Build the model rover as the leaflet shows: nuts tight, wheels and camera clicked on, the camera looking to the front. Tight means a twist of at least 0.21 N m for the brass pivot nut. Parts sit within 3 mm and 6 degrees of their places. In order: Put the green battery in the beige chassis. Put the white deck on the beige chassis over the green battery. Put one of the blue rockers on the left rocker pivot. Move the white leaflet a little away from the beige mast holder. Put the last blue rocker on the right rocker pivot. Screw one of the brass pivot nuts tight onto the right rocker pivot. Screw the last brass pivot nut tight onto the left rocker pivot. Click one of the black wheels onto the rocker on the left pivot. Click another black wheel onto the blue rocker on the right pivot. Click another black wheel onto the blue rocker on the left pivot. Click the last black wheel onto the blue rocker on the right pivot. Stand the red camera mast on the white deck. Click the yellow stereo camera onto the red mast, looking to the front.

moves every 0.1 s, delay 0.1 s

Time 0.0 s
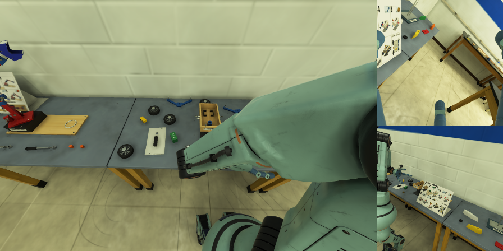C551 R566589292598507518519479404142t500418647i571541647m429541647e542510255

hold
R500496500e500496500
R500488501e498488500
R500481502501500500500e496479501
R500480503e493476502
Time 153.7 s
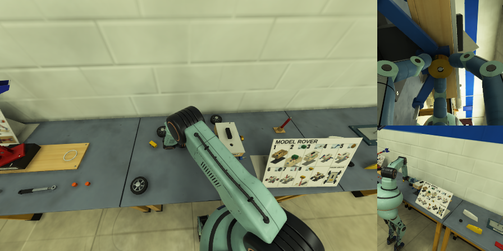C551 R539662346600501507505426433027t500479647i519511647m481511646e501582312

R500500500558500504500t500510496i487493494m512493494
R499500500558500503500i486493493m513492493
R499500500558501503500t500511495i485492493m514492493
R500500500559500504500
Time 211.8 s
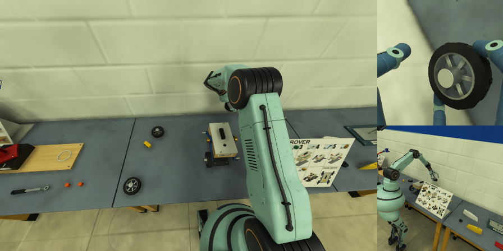C551 R577640402567572516434569470089t500450647i548525646m452526646e545551317

Ri457494490 B500477500
Ri456494489m541494490 B500483500
Rm542494490 B500492500
Ri455493489
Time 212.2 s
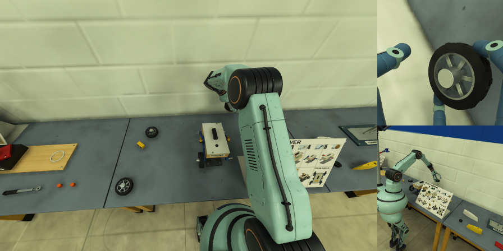C551 R577640402567572516433568470089t500450647i548526646m452526646e544551317

Ri455493488m543493489
Ri454493488m544493489
hold
Ri453493488m545493489
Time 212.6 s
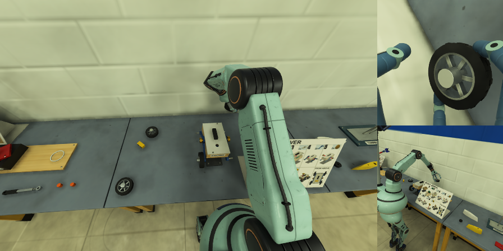C551 R577639402568572516434569470089t500450647i548526646m452526646e545551317

Rm545493488
Rm546493488
Ri453494488
Rm547493488
Ri452494488
R504504494498503502500m547494488
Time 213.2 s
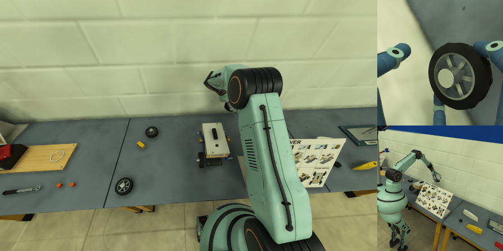C551 R577640402567572516434569470089t500450647i548526646m453526646e545551317

R510509486495508505500i452494487
R512504473493512510500
R512493461491514515500m547494487
R511485453489515518500
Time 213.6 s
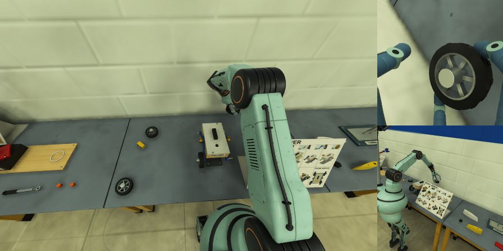C551 R581641393561579502423559475090t500450647i548527647m453526646e550547314

R512484451487516520500
R509484464486517522500
R504483481486517524500
R500495497487516525500
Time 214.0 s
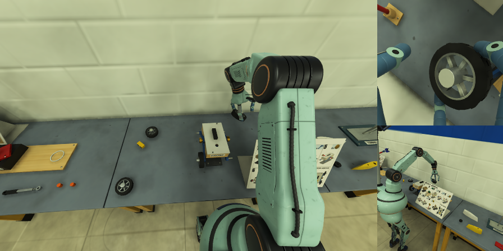C551 R584635376532591475405530487090t500450647i548527647m453527646e560543312

R499510509488515526500m548494487
R500525515491513524500
R502534516493512523500
R503539511494510522500
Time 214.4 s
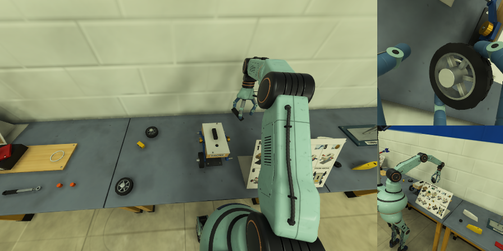C551 R583641378492591458400494506090t500450647i548527647m453527646e573565323

R504542507495509521500
R503543503497508520500
R502544498498507520500m548494487
R500543494498506518500
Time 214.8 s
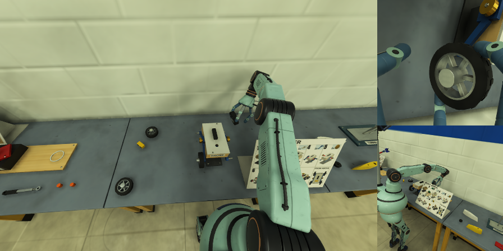C551 R583658381460581456408466520090t500450647i548527647m453527646e584594327

R499542491499505516500
R496536490500504513500
R492531488500503509500
R491523489500502505500
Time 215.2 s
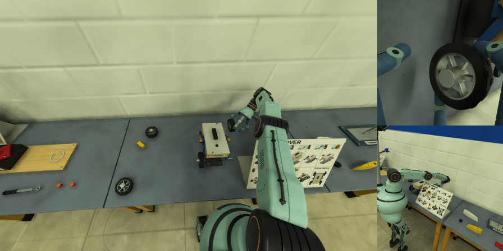C551 R581675377441569458419447526090t500450647i548527647m453527646e588605325

R493515490m548495487
R496508494
R498502498500500500500
hold
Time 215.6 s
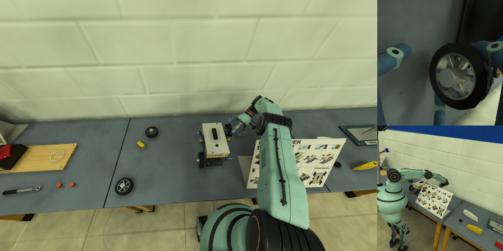C551 R578680373439567459421445527090t500450647i548527647m453527646e588601325

hold
R498499497500501501500
R495499494500502502500i451494487
R494499493500502503500
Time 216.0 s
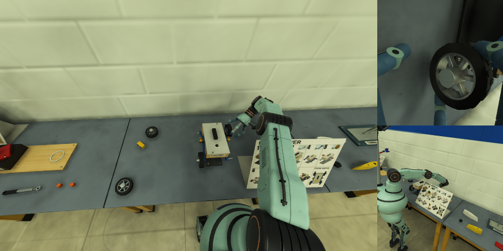C551 R577680372437566459422444528090t500450647i548527647m453527646e588598325

R494499493500502503500
R496499496m548494487
hold
hold
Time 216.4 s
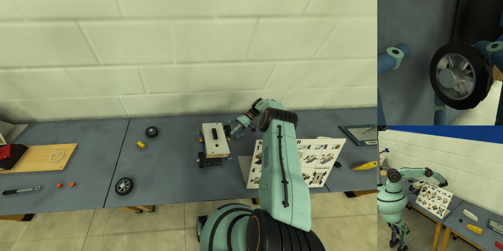C551 R575680370434564461425442530090t500450647i548528647m453527647e588594325

hold
hold
R498499500
R497499500
R497500500
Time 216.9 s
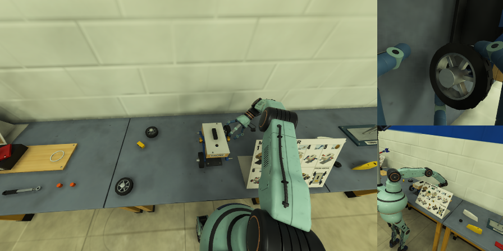C551 R574680370435565461425442530090t500450647i548528647m453527647e588594325

R496500500
R496500500
R496500500
R496500500
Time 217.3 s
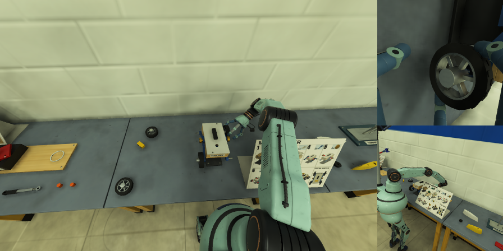C551 R573680370435565461424442530090t500450647i548528647m453527647e587593325

hold
hold
hold
R497500500
R494500500
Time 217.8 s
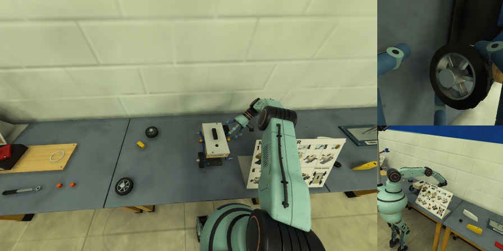C551 R572680370434565461425442530090t500450647i548527647m453527647e587593326

R493499500
R493499500
R493500500
R493500500
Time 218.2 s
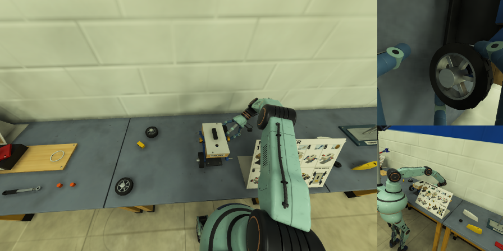C551 R569680370435565461424442530090t500450647i548527647m453527647e585591326

R494499500i451494487
R495500500
R494500500
R493500500i451495487
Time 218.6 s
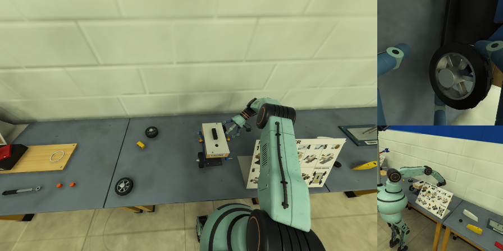C551 R567680370434564461425442530090t500450647i548527647m453527647e584590326

hold
hold
R497500500
R500500500i450497487m548496487
R503501501
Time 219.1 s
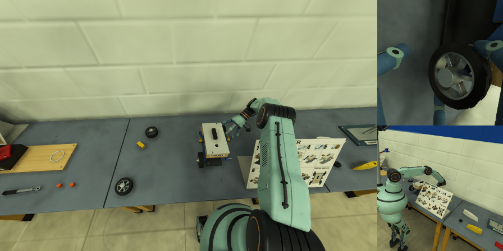C551 R567680370434564461425441530089t500450647i548526646m453526646e584590326

R504500501i450497487m548496487
R504500501500500500500i450497486
hold
R502499501
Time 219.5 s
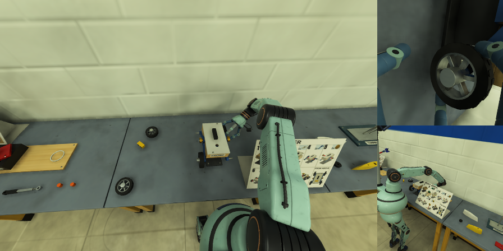C551 R568680370435564460424442530091t500450647i548529647m454529647e585591326

hold
Ri450494486
Rt500490500i457499491m540498492
R499499501t500485500i461502494m536501495
R497499501i462503494m534501495
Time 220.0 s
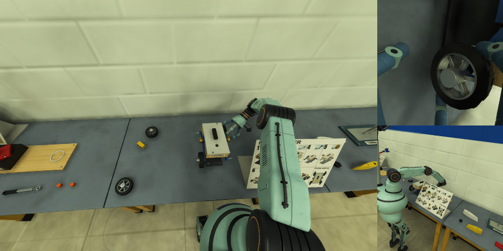C551 R568680370435565460424442530098t500442647i548530647m453530647e585591326

Ri464503495m533501496
R498499501i465503495m532502496
Ri466504496m530502497
Ri468504496m528503497
Ri469504497m527503498
Ri471505497m525504498
Ri472505497m523504498
Ri473505497m522504498
Ri475506497m520505498
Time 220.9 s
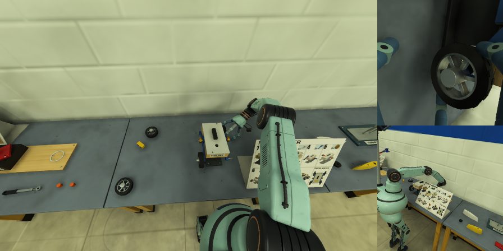C551 R568680370435564460425442530104t500435647i548533648m452531648e585591326

Ri476506498m519505499
Ri478506498m517506499
Ri479507498m515506499
R497499501i481507498m514506499
Ri483507498m512507499
Ri484506498m511507499
Ri485506499m510507499
Ri486506499m508507499
Ri488506499m507507499
Ri490503499m506506499
Ri492502499m505506499
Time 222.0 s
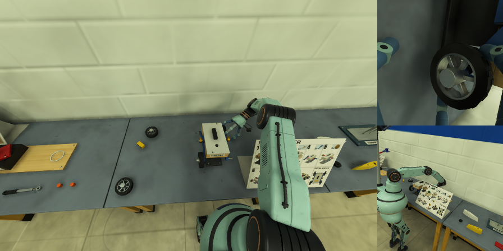C551 R568680370434564460425441530108t500435647i548536647m451536647e585591326

Ri493502500m505505499
Ri495502500m503503499
Ri496502500m502501500
R501499502i497501500m500499500
